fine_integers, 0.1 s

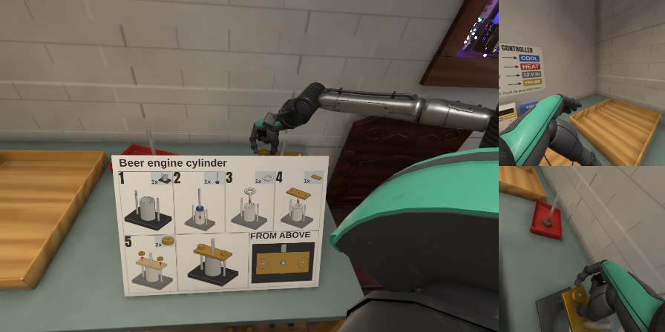R 473 -466 141, -2 0 -100, 100 -1 -2, 15, tips 3 25 125, 28 66 125, 6 44 70, -10 41 62, -21 40 56. L 485 249 204, 61 -41 -67, -78 -48 -41, 96, tips 15 12 123, 21 -106 124, 4 -106 125, -13 -107 122, -28 -104 102. Base. Head -41 37. Camera 107 -57 555, 54 -53 -66, -65 -75 6
47309,-46589,14058,-22237,-22048,250,1480,284,2532,12484,2784,6645,12539,624,4378,6964,-980,4089,6224,-2139,4003,5641,48495,24898,20386,23827,-16038,12699,9600,1503,1196,12309,2112,-10564,12424,397,-10618,12530,-1256,-10691,12154,-2814,-10438,10222,0,0,0,-7172,6443

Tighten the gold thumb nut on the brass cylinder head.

47300,-46594,14052,-22239,-22045,252,335,-16,3432,12483,3084,5845,12439,625,4383,7004,-980,4089,6424,-2087,4002,5672,48488,24900,20389,23826,-16037,12700,9600,1501,1194,12310,2112,-10562,12425,397,-10616,12531,-1257,-10692,12153,-2814,-10437,10222,-8,5,-2,-7172,6443
